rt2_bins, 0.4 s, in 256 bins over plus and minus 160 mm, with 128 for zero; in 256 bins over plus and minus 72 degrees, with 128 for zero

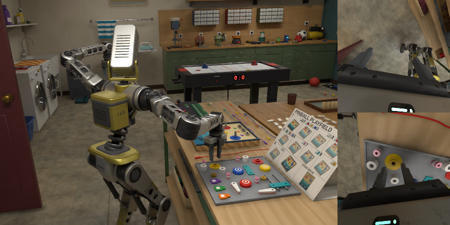R 218 -447 64, 1 0 -100, 97 -26 1, 39. L 294 448 359, 0 0 -100, 0 -100 0, 110. Base. Camera -912 -1145 748, 71 63 -32, 65 -76 -3

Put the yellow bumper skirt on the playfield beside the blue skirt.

0 128 128 127 128 129 127 165 128 128 128 128 128 128 0 128 128 128
